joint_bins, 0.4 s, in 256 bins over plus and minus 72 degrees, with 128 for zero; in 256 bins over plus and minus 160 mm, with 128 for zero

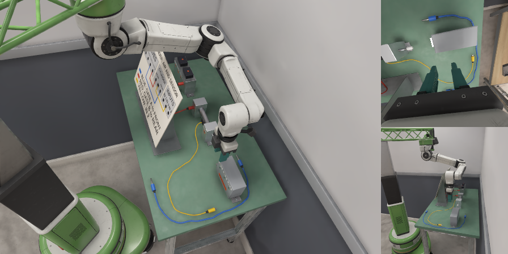R joints 25 74 97 101 -73 -85 88, 406 -430 190, -2 -2 -100, -59 -80 3, 34. Torso joints 600. Base. Camera -103 -563 1051, 51 28 -81, 57 -82 8

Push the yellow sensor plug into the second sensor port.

158 123 127 106 132 130 122 93 127 128 128 128
